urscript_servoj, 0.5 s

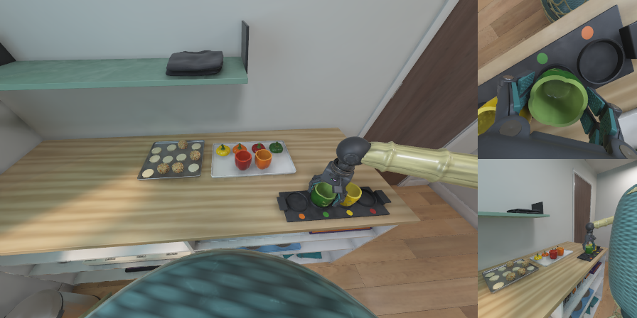R joints 113 63 61 133 -88 -77 -83, 537 -255 884, 0 0 -100, 50 87 0, 87. Torso joints 586. Base. Head 11 45. Camera 130 14 1437, 69 13 -71, 19 -98 0
servoj([1.9770, 1.1007, 1.0615, 2.3187, -1.5340, -1.3448, -1.4507])
rq_move(56)
set_torso([0.586])
set_base([0.000, 0.000, 0.0000])
set_head([0.1878, 0.7927])

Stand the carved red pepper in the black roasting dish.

servoj([2.0264, 1.0825, 1.1122, 2.3096, -1.4486, -1.3950, -1.4068])
